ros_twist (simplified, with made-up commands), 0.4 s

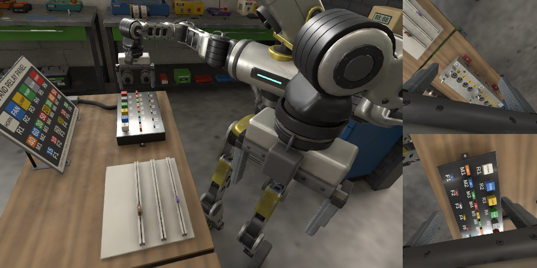R 217 -482 209, 0 1 -100, 83 -55 0, 110. L 464 192 368, 0 0 -100, 0 100 0, 110. Base. Camera 695 229 634, -62 -48 -62, -65 75 8

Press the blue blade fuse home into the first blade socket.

right_twist: {linear: {x: 0.004, y: -0.013, z: 0.015}, angular: {x: 0.01, y: 0.00, z: 0.00}}
right_gripper: {position: 0.110}
left_twist: {linear: {x: 0.000, y: 0.000, z: 0.000}, angular: {x: 0.00, y: 0.00, z: 0.00}}
left_gripper: {position: 0.110}
cmd_vel: {linear: {x: 0.000, y: 0.000}, angular: {z: 0.000}}
